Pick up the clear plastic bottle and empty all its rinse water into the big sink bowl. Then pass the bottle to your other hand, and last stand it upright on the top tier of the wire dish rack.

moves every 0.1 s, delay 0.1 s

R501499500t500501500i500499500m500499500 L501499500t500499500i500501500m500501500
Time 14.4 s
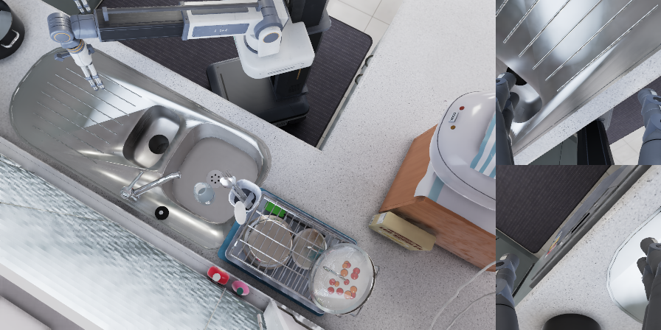C577 R339802489500600500527500404126t500425646i512574647m488574647e362746496 L362797408500600500474500597126t500575645i512426647m488426647e385742414

R506499494499502501500t500509500i500491500m500491500 L506497498501500501500t500491500i500509500m500509500
R513499484498505503500t500508502i500497501m500497501 L514493494504499502500t500493502i500503501m500503501
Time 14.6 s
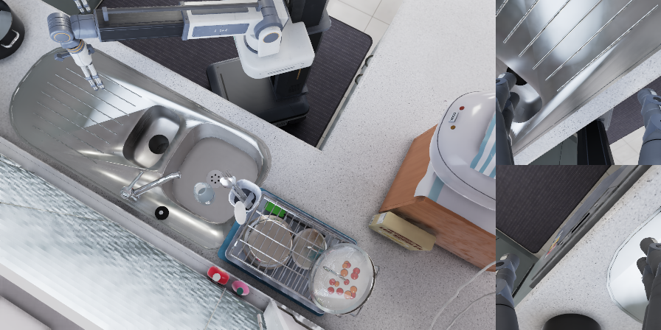C577 R339802489500600500526500404126t500426646i512572647m488572647e362746496 L362797408500600500474500597126t500574646i512427647m488427647e385742414

R523498472496508505500t500514504i500490503m500490503 L525488490507498504500t500485504i500511503m500511503
R531497462494511507500t500502499i500497499m500497499 L534483485508498506500t500498499i500504499m500504499
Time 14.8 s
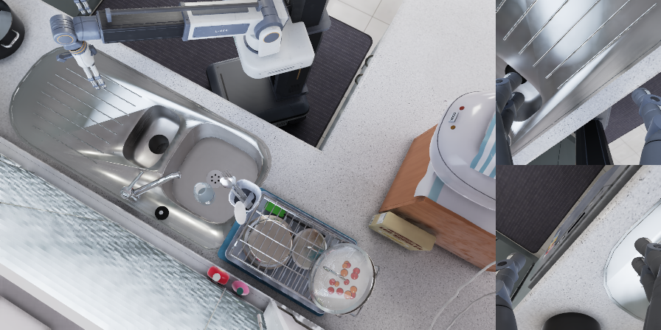C577 R342802485498600498522499402119t500433647i512569648m488569648e365746494 L365796406499600504473496596120t500568647i512431647m488431647e388742412

R535496456493513507500t500499498i500499499m500499499 L539481483509498508500i500502499m500502499
R536496454492514506500t500497497i500501498m500501498 L541480483509498509500t500503497i500500498m500500498
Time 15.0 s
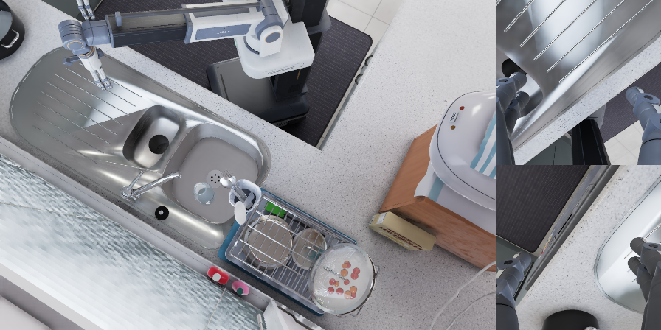C577 R348801476492600494514495401110t500437647i512563648m488563648e373746490 L372792403494599509472489595109t500563647i512437648m488437648e396739407

R535497454490514505500t500501499i500498499m500498499 L540480484509498509500t500499500i500501500m500501500
R535498455489514505500t500511502i500491501m500491501 L540481484508499509500t500486503i500512502m500512502
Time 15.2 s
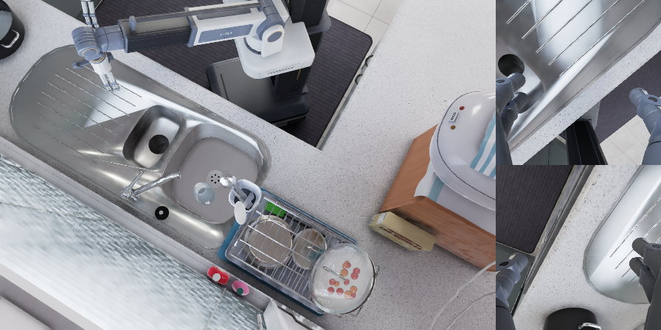C577 R355800467488599490504490401113t500435646i512565647m488565647e383746484 L380788400487598516472481594112t500565646i512436647m488436647e407737401

R535497456489514504500t500501500i500498500m500498500 L539481483507499510500t500498500i500501500m500501500
R536497455488513502500t500509501i500494501m500494501 L539481483506498511500t500492501i500505501m500505501
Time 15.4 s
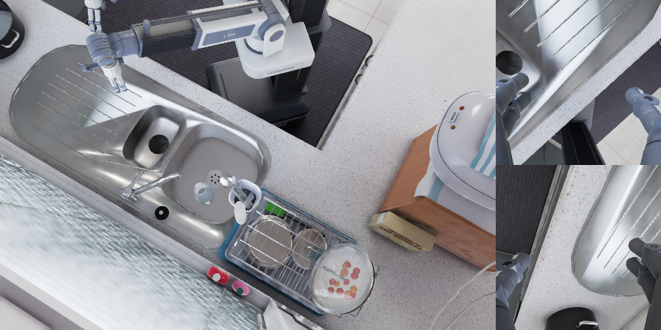C577 R362800457483597484495483402103t500440647i512560647m488560647e392747480 L388784397480596521472474592100t500558647i512442648m488442648e417735396

R535497455487513501500t500496499i500503499m500503499 L539481484505498511500t500506498i500495498m500495498
R535497456487513501500t500496499 L540481484504498511500i500496499m500496499
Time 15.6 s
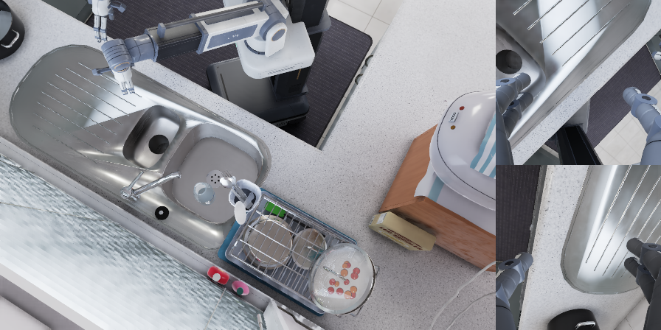C577 R369799448480595478486475404099t500442647i512559648m488559648e400748476 L395780393472593525473468591099t500558647i512442648m488442648e429734392

R535497456487513500500 L540481484503498512500
R535497455486513499500 L540481484502498512500
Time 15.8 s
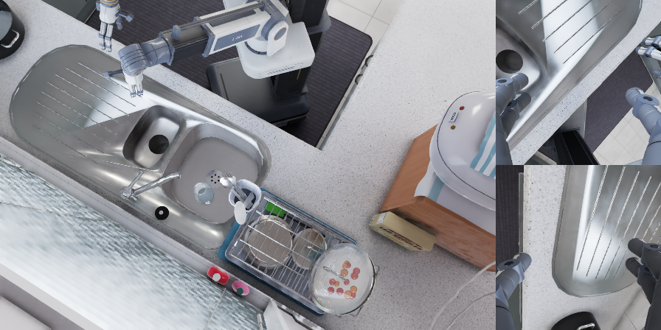C577 R376799438476593471477466409106t500438646i512561647m488561647e408749472 L403776390464589527475463590107t500563646i512438647m488438647e440733389

R534498455485513497500 L539482484502498512500
R534498456485512496500 L539482485501498513500
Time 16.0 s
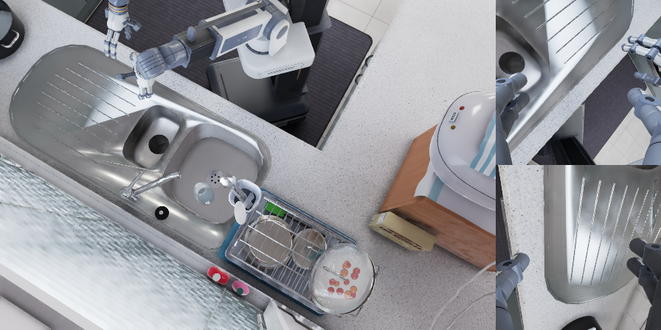C577 R383798429474590465469458415108t500437646i512562647m488562647e415750467 L411772386456585527477460589109t500564646i512438647m488438647e451732386

R534497456485512495500 L539482485500498513500
R534497456485512495500 L539481485499498513500
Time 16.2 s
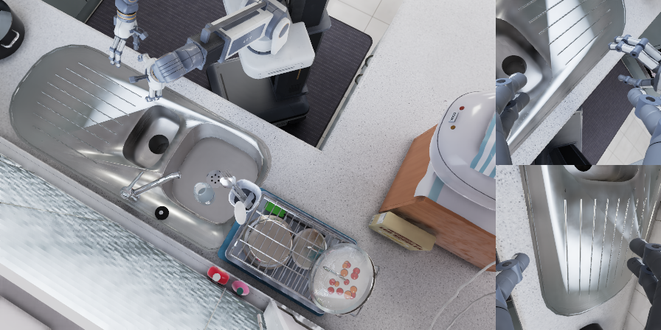C577 R390798419474587458460451423108t500437646i512562647m488562647e422751463 L419768383447581527480457588109t500564646i512438647m488438647e462731384

R534498456484511494500 L539481485498498513500
R533498457484510492500 L539482485497498513500
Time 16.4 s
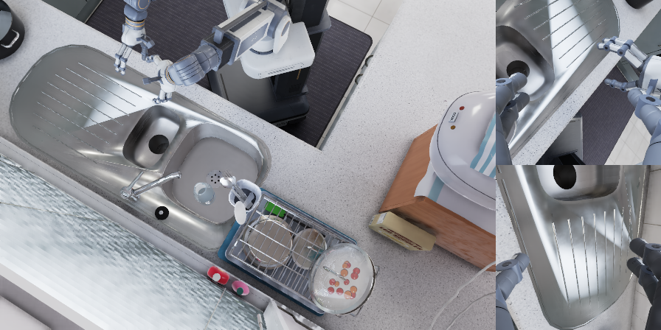C577 R397797410473583451452445432108t500437646i512562647m488562647e428752459 L426764380440575525482456588109t500564646i512438647m488438647e472731383

R532498458485510491500 L538482485496498513500
R532498458485510490500 L538482485495497513500
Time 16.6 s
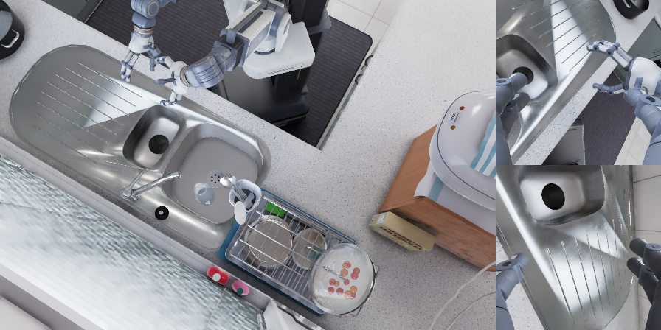C577 R404797401474579444444441442108t500437646i512562647m488562647e433754456 L434760376432570523485457589109t500564646i512438647m488438647e482731382

R532497458485510490500 L539482485494497513500
R531497459485509489500 L539482486494497513500
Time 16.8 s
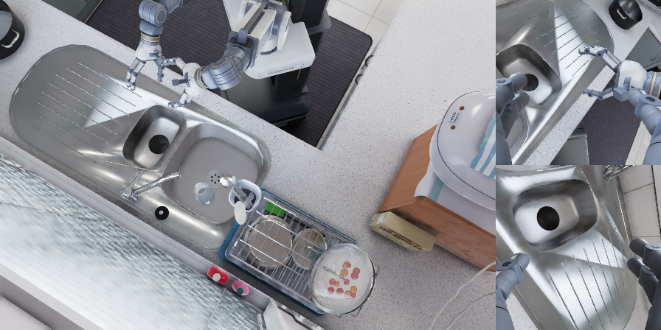C577 R410796392475575438436440453108t500437646i512562647m488562647e438756451 L442756373425564518487459590109t500564646i512438647m488438647e491731381

R530498460486508489500 L538481485493497512500
R530498460486508488500 L537481485492497512500
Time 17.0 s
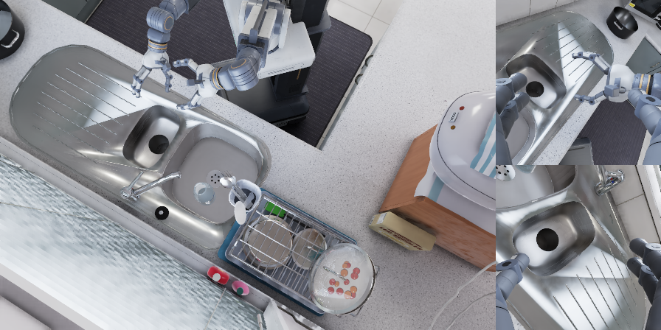C577 R417795383476570433428441463108t500437646i512562647m488562647e442757447 L450752370419557514489462592109t500564646i512438647m488438647e501731381

R530498460486507487500 L537482486491497511500
R530498461487507486500 L538482486491496511500
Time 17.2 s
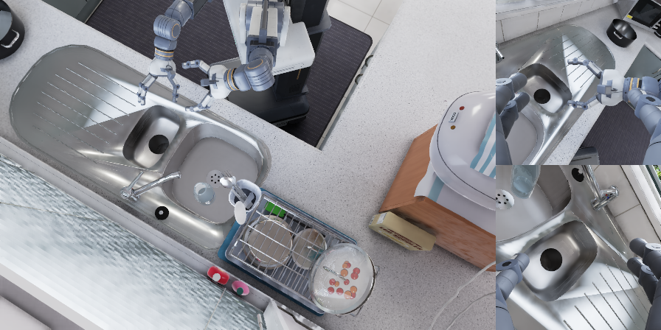C577 R423795374478566428422444473108t500437646i512562647m488562647e446759442 L457748366415551509490466594109t500564646i512438647m488438647e509731381

R529498462487506486500 L538482486490496511500
R529498462487506485500 L537482486489496511500
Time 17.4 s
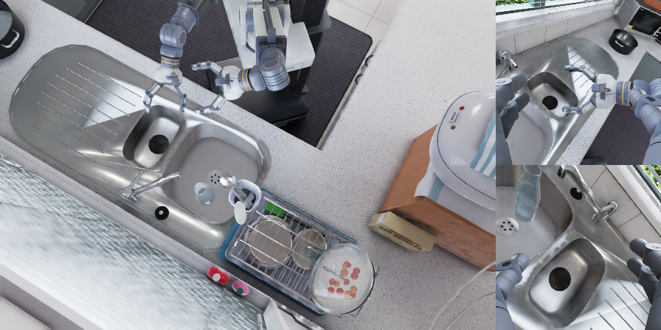C577 R429794366481561423415450482108t500437646i512562647m488562647e450761437 L465744363411545503489472595109t500564646i512438647m488438647e517731382

R528498462488505485500 L536483486488496510500
R527497462488505485500 L536482486488496509500
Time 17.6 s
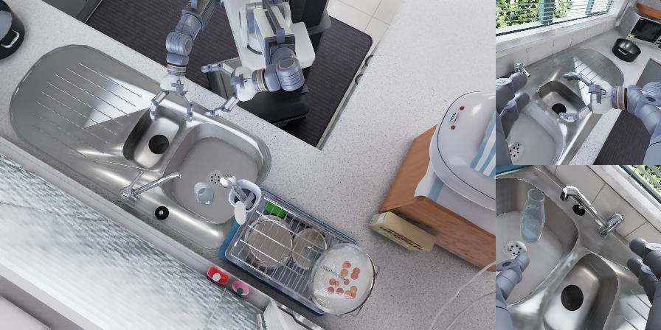C577 R435794358483556419410458490108t500437646i512562647m488562647e453763432 L473741360407538497488479597109t500564646i512438647m488438647e524732382

R527498463489505484500 L536482486488496508500
R528498464489504483500 L535483486488495508500
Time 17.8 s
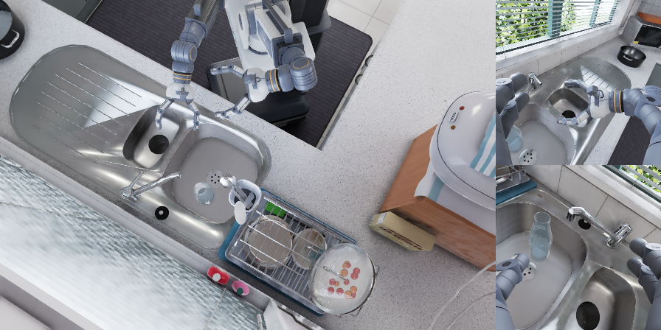C577 R441794350486551415405468496108t500437646i512562647m488562647e456765427 L480737356405531491487487598109t500564646i512438647m488438647e531732382

R527498464489503483500 L530485489489496507500
R527498464490503483500 L522489492491497505500
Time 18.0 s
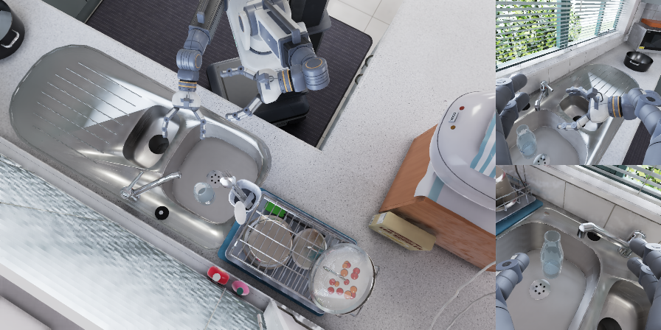C577 R447793342490546412402480501108t500437646i512562647m488562647e459767422 L487733353404525486484494598109t500564646i512438647m488438647e538731382

R523498469492503485500 L513493496495498503500
R517499477494502489500 L505497499
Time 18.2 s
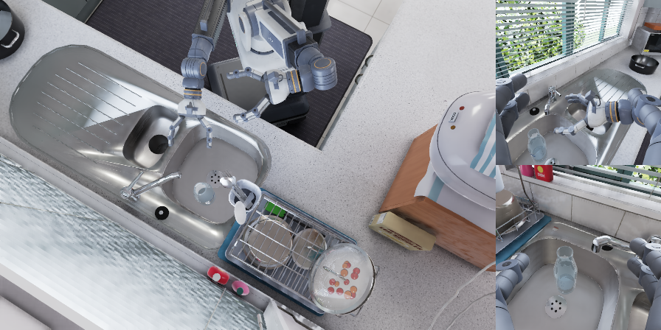C577 R452793334493541409400492504108t500437646i512562647m488562647e462769416 L492731352404521483482499598109t500564646i512438647m488438647e542731382

R510499488496501493500
R504499496
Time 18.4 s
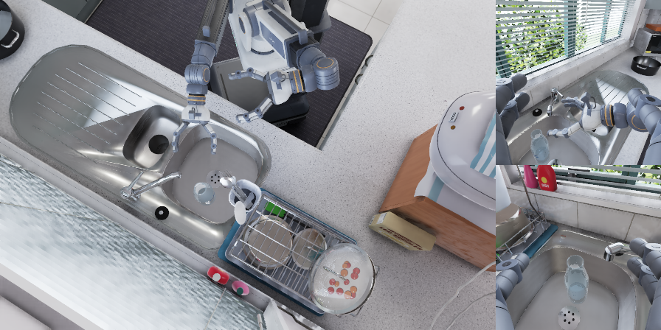C577 R455793330494538408400499506108t500437646i512562647m488562647e464770412 L492731351404521482481500598109t500564646i512438647m488438647e543732382

hold
hold
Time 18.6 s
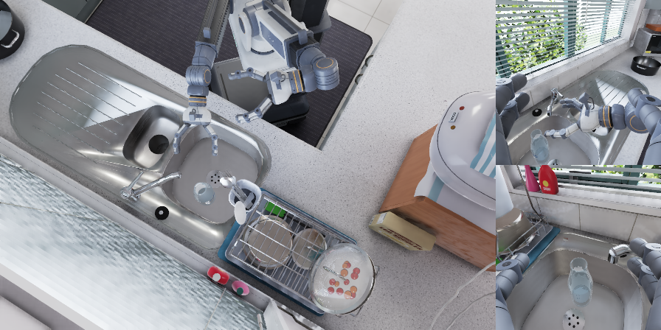C577 R456793329495538408400500506108t500437646i512562647m488562647e465771411 L492731351404521482482499598109t500564646i512438647m488438647e543732382

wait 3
R499499502 L499499502
hold
R499499502
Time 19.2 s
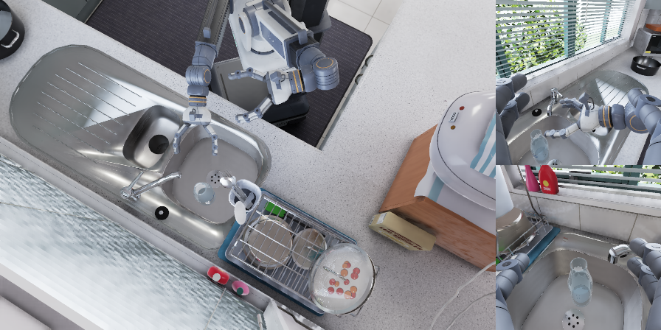C577 R456792330495538408400500506108t500437646i512562647m488562647e465771411 L492731351404521482482499598109t500564646i512438647m488438647e543731382

L500500502
hold
hold
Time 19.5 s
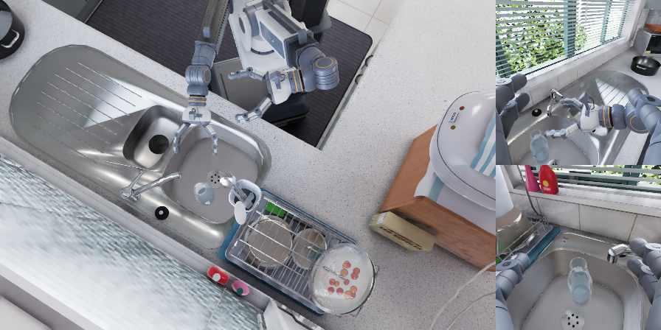C577 R456792330495538408400500506108t500437646i512562647m488562647e464771411 L492731352404521482482499598109t500564646i512438647m488438647e543731382

R500503501e500504500 L500504501e500504500
R500510501e500511500 L500510501e500510500
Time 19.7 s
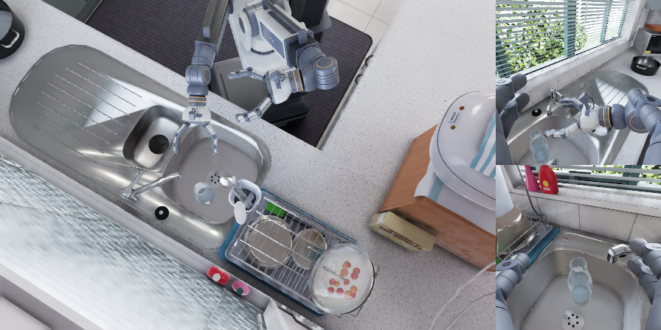C577 R456792330495538408400500506108t500437646i512562647m488562647e464771411 L492731352404521482482499598109t500564646i512438647m488438647e543732382

R500517501e500518500 L499517501e500517500
R500522501e500522500 L499521501e499522500
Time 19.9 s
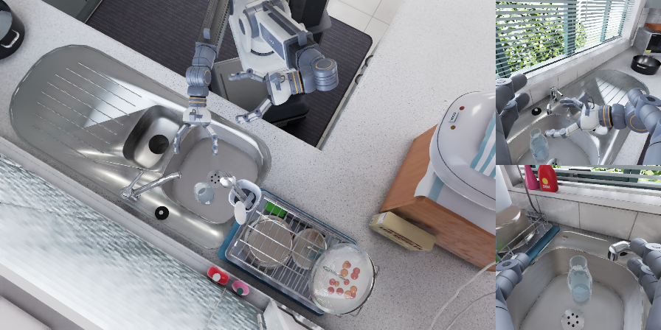C577 R456795330495538408400500506108t500437646i512562647m488562647e464773411 L492734352404521482482499598109t500564646i512438647m488438647e543734382

R500527501e500527500 L500527501e500527501
R499529501e500529500 L500529502e500528501
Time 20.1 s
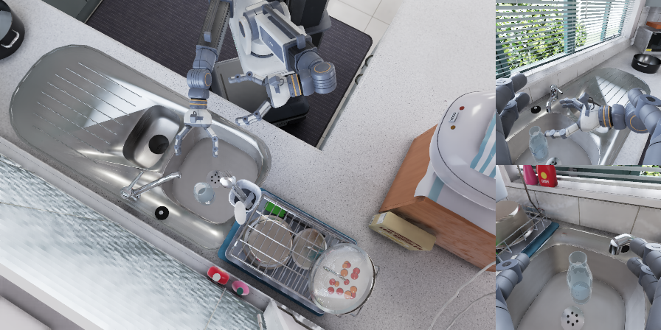C577 R456800330495538408400500506108t500437646i512562647m488562647e465777411 L492739351404521482482499598109t500564646i512438647m488438647e543738382

R499522501e500522500 L500522502e500522501
R499517502e500518500 L499517501e500518500
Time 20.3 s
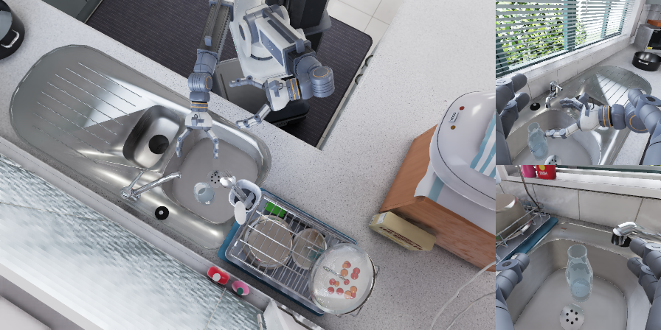C577 R456806330495538408400500506108t500437646i512562647m488562647e465783411 L492745352404521482482499598109t500564646i512438647m488438647e543744382

R500519501e500521500 L500519501e500520499
R500524501e500524500 L500524501e500524500
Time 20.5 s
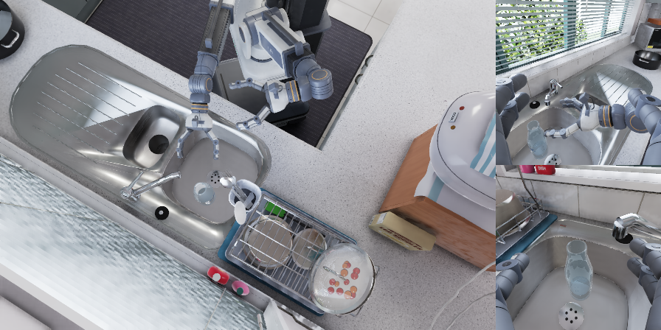C577 R456810330495538408400500506108t500437646i512562647m488562647e464787411 L492748351404521482482499598109t500564646i512438647m488438647e543748382

R500523501e500524500 L500523501e500524500
R500522501e500523500 L500522501e500523500
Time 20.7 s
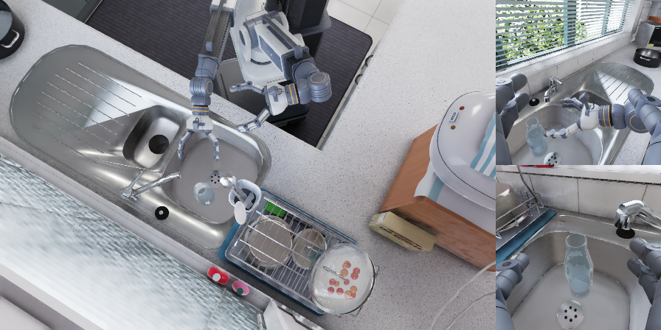C577 R456815330495538408400500506108t500437646i512562647m488562647e464792411 L492753351404521482482499598109t500564646i512438647m488438647e543753382

R500523501e500524500 L499523502e500523501
R500522501e500523500 L499522502e500523501
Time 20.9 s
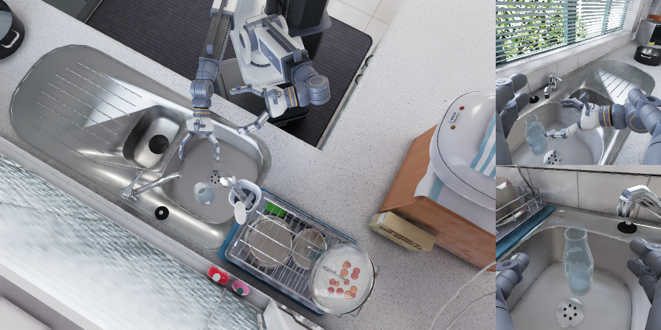C577 R456820330495538408400500506108t500437646i512562647m488562647e464797411 L492758351404521482482499598109t500564646i512438647m488438647e543757382

R500522501e500523500 L500522501e500523500
R500520501e500521500 L500520501e500521499
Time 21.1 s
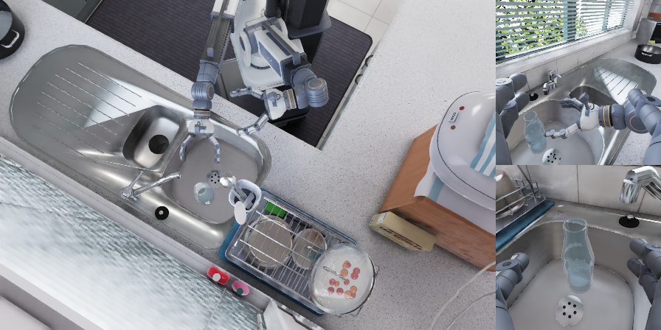C577 R456824330495538407400500506108t500437646i512562647m488562647e465801411 L492763352404521482482499598109t500564646i512438647m488438647e543762382

R500516501e500517500 L500516501e500517500
R500508501 L500508502
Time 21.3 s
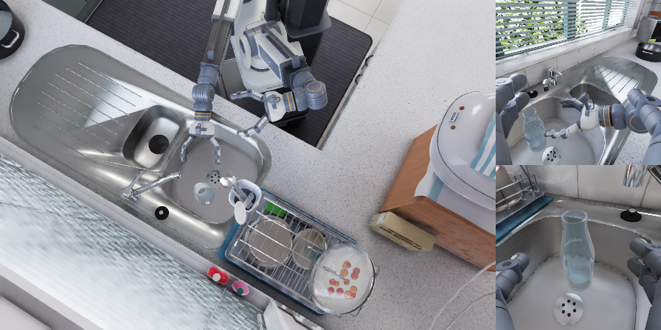C577 R456829330495538408400500506108t500437646i512562647m488562647e465806411 L492767352404521482482499598109t500564646i512438647m488438647e543767382

hold
L500500501
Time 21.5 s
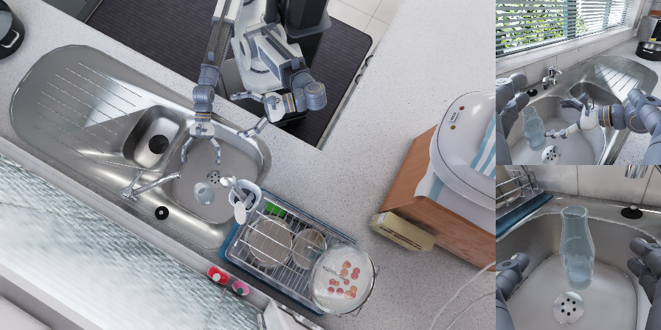C577 R456830330495538407400500506108t500437646i512562647m488562647e465808411 L492768352404521482482499598109t500564646i512438647m488438647e543769382

hold
hold
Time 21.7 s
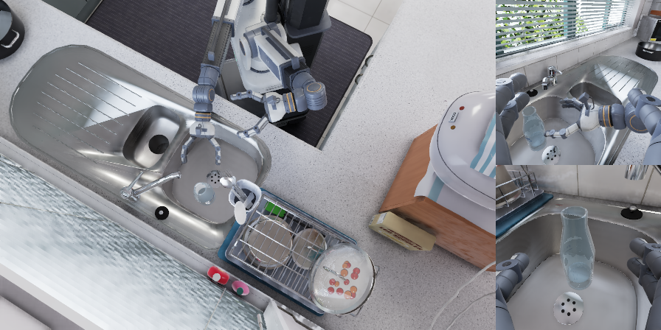C577 R456830330495538407400500506108t500437646i512562647m488562647e465808411 L492768352404521482482499598109t500564646i512438647m488438647e543769382

hold
R500507494t500506500i500495500m500495500
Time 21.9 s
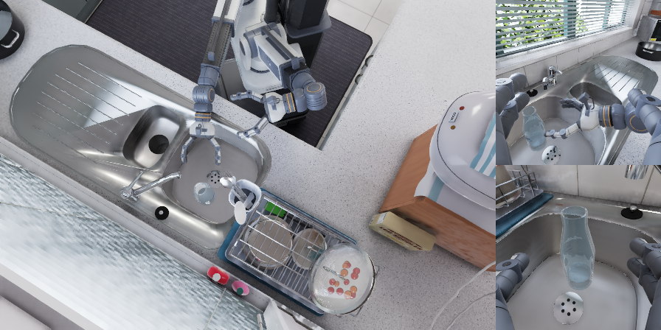C577 R456830330495538408400500506108t500437646i512562647m488562647e465808411 L492768352404521482482499598109t500564646i512438647m488438647e543769382

R500514485501500500500
R501522475502499500500i500495500m500495500
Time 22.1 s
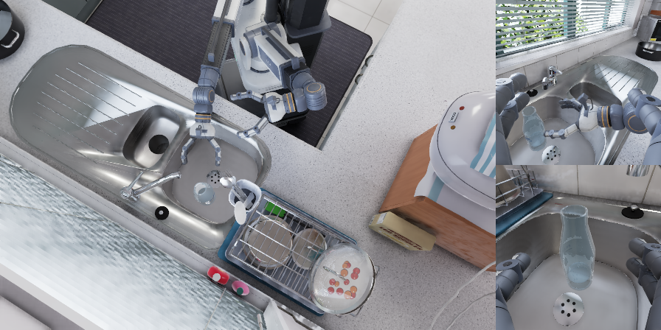C577 R456832328495538408400500506103t500440646i512560647m488560647e465809410 L492768352404521482482499598109t500564646i512438647m488438647e543769382

R501526470i500495500m500495500
R500526469501500500500
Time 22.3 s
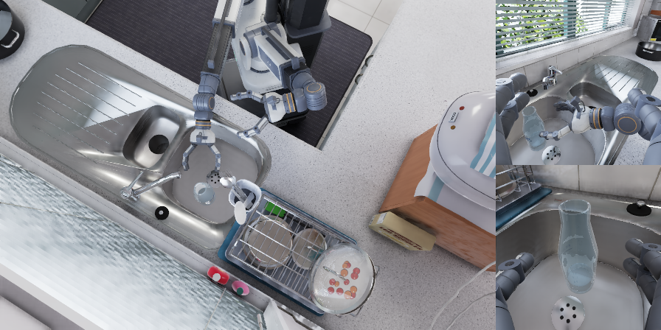C577 R456836322495539408400500505098t500442646i512557646m488557646e464812405 L492768352404521482482499598109t500564646i512438647m488438647e543769382

R500524472501500500500t500502500
R499520476t500501500
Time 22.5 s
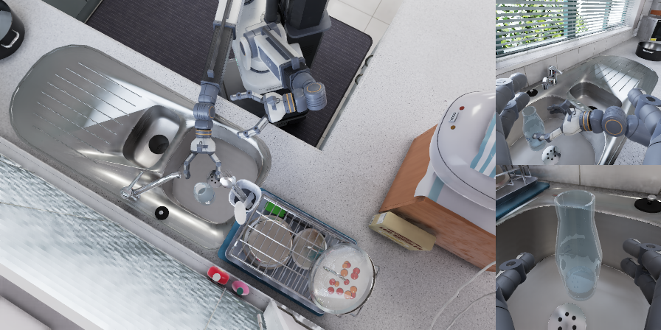C577 R456842316495540408400500505095t500443646i512555646m488555646e464816398 L492768351404521482482499598109t500564646i512438647m488438647e543769382

R499518479t500504500i500495500m500495500
R499514484t500502500i500499500m500499500
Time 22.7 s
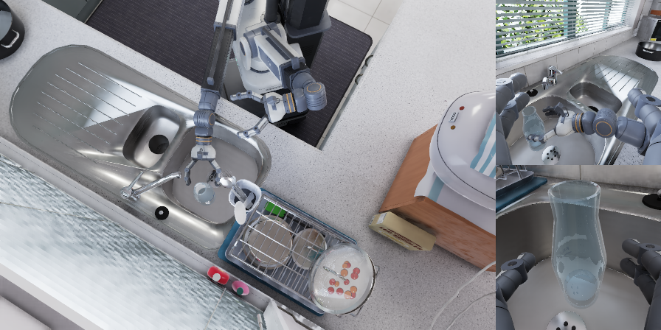C577 R456846311495540409400500505093t500444646i512554646m488554646e464819393 L492768351404521482482499598109t500564646i512438647m488438647e543769382

R499509489t500501500
R499504495i500502500m500502500
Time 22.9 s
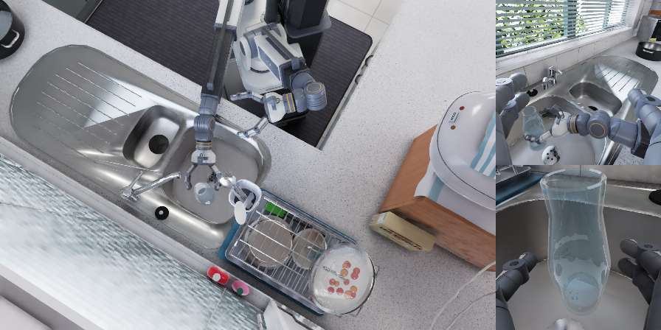C577 R456849308495540409400500505089t500446646i512552646m488552646e464822389 L492768351404521482482499598109t500564646i512438647m488438647e543769382

hold
hold
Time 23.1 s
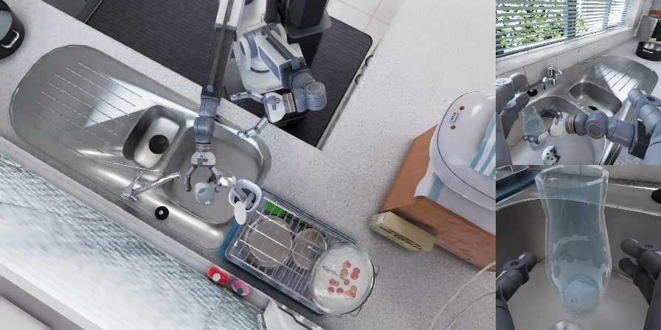C577 R456849307495540409400500505091t500445646i512553647m488553647e463823387 L492768351404521482482499598109t500564646i512438647m488438647e543769382

Rt500505500i500495500m500495500
Rt500506500
Ri500495500m500495500
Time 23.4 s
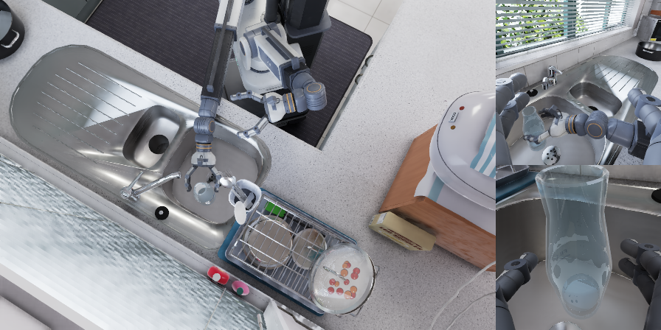C577 R456849307495540409400500505086t500448646i512551646m488551646e463823387 L492768351404521482482499598109t500564646i512438647m488438647e543769382

Ri500495500m500495500
Ri500495500m500495500
